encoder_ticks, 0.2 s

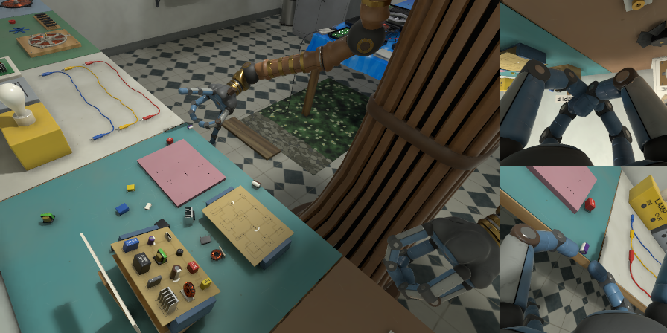R joints 11 -16 38 78 86 -57 -14, 436 -491 19, 90 16 -40, 18 -98 0, 26, tips 0 -23 163, 146 0 157, 0 23 163, -143 0 160. L joints -33 -49 23 122 29 -27 -60, 393 274 134, 72 -26 -64, -18 82 -54, 0, tips 0 -2 135, 8 6 153, -2 -5 154, -6 7 153. Torso joints 613. Base. Camera 765 309 652, -42 -57 -70, -84 54 6
2177,1869,2478,2934,3029,1403,1894,26,0,-23,163,146,0,157,0,23,163,-143,0,160,1678,1495,2306,3431,2383,1737,1361,0,0,-2,135,8,6,153,-2,-5,154,-6,7,153,613,0,0,2048

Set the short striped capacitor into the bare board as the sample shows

2205,1927,2523,2798,3142,1303,1725,26,0,-23,163,146,0,158,0,23,163,-147,0,156,1678,1495,2306,3431,2383,1738,1361,0,0,9,162,8,-2,28,1,-10,27,-11,-2,25,613,0,0,2048
